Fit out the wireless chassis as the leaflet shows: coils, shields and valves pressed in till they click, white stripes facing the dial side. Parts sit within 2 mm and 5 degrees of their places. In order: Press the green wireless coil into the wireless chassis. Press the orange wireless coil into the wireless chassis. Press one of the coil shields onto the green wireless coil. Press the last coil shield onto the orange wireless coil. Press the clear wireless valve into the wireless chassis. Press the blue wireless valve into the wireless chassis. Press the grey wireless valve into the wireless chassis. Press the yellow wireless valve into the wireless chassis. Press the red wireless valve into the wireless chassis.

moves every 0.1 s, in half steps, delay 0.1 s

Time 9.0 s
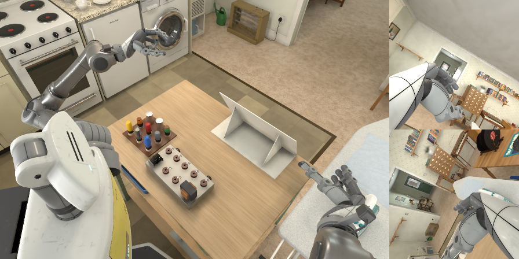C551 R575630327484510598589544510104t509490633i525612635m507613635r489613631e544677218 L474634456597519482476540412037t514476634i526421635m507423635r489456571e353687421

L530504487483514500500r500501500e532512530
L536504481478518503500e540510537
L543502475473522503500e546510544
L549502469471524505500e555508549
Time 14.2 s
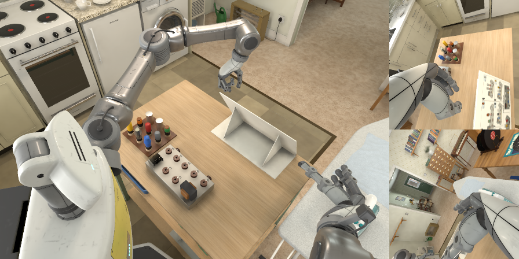C551 R575630327484510598589544510104t509490633i525612635m507613635r489613631e544677218 L538687463537593496593464504030t515471634i526425636m507425635r489456571e461634455

L399528504492464516500i500499500
L396528506494464517500
L396528506494464517500
L398528506493464514500
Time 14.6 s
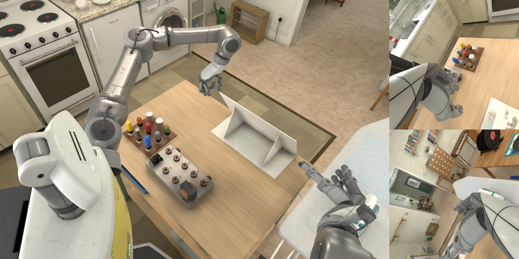C551 R575630327484510598589544510104t509490633i525612635m507613635r489613631e544677218 L519693465528596500592473527034t514474634i526424636m507424635r489456571e449634458

L398528506493464514500
L398530506494464517500
L398530506494464517500
L400530507495464515500
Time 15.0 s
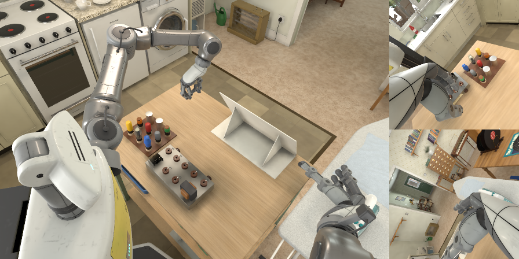C551 R575630327484510598589544510104t509490633i525612635m507613635r489613631e544677218 L498699467517598503584484551034t514474634i526424636m507424635r489456571e434633460

L400534507495464515500
L402542508493466514500
L411558507493470513500
L423574507496474511500
